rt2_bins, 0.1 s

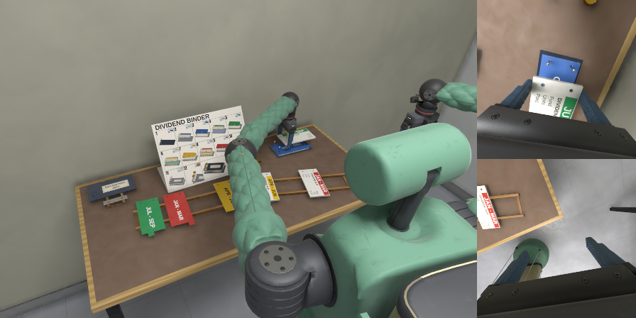R 549 -527 288, 0 0 -100, 0 -100 0, 110. L 974 -187 74, 0 1 -100, 99 13 0, 90. Base. Camera -267 434 996, 75 -23 -61, -28 -96 2

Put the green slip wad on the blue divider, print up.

0 128 128 128 128 128 128 0 128 131 128 128 128 128 61 128 128 128
